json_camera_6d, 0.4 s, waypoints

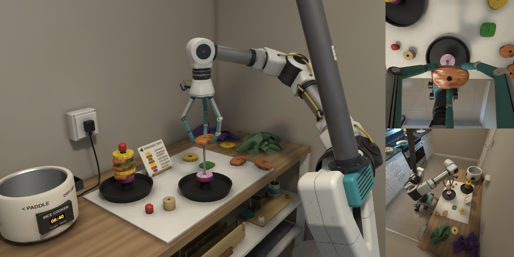R 37 32 1165, 4 95 30, 94 -14 32, 60, tips 0 -36 199, 30 18 199, -34 19 200. Base. Camera 1411, -4 -95 -31
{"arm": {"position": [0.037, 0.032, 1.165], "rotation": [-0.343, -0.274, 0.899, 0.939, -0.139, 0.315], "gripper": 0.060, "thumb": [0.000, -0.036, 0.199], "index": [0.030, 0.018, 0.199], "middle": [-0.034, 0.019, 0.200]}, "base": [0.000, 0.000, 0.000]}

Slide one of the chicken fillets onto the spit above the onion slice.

{"arm": {"position": [0.032, 0.037, 1.160], "rotation": [-0.330, -0.275, 0.903, 0.943, -0.132, 0.305], "gripper": 0.046, "thumb": [0.000, -0.029, 0.198], "index": [0.022, 0.015, 0.197], "middle": [-0.022, 0.012, 0.197]}, "base": [0.000, 0.000, 0.000]}
